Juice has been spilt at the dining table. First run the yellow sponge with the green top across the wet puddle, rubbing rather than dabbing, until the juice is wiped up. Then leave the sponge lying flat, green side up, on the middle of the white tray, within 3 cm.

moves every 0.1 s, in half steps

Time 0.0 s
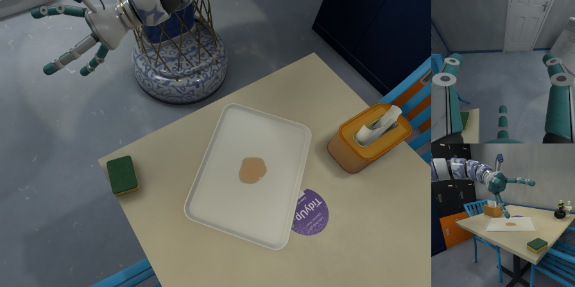C562 R425619365412535468483540590142t500418647i571541647m429541647e487594455

R501498503t500501500i499500500m501500500
R503498497499496496500t500512500i490494500m510494500
R508500488498488487500
R516502476495478475500t500511500i491495500m509495500
R524506464492470466500t500507499i491495499m509495499
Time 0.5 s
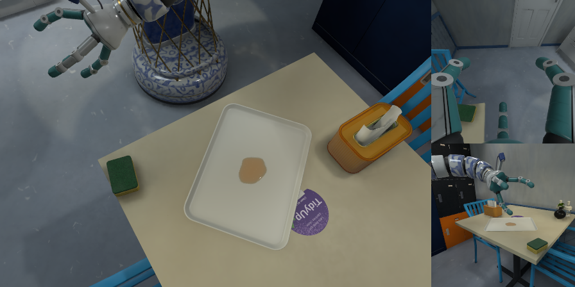C562 R427620362419543460480543588123t500431647i560535647m440535647e488592456

R527512456493464458500t500506500i491495500m509495500
R531516451494460454500t500505500i491495500m509495500
R528512448493460451500t500506500i496498500m504498500
R529516449493460451500t500507500i496498500m504498500
R532516447495458452500t500508500i496498500m504498500
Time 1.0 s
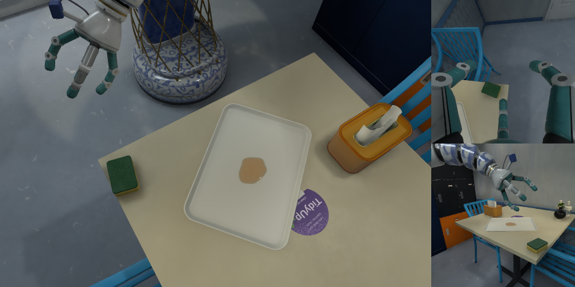C562 R435625350453564440473554579102t500441647i551529647m449529647e485582458

R530516447495458450500t500506500
R531516443498458449500t500501500i497498500m503498500
R529518442498460449500t500501500
R527518444500460449500t500497500
R528518448501460452500t500507500i488493499m512493499
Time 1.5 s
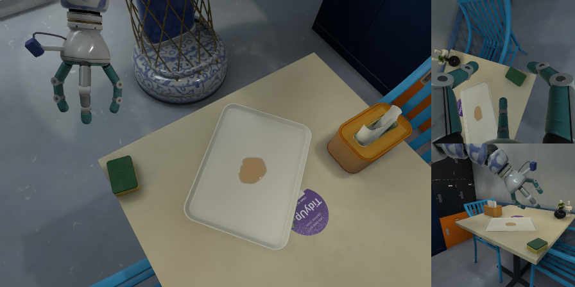C562 R442630336498573432473565571094t500443647i547527647m453527647e468580449

R525516456504464457500t500500499i499499500m501499500
R519512466503472465500t500510499i490494499m510494499
R514510482503482478500t500498500i506503500m494503500
R506504496502490488500i505503500m495503500
Re487540489
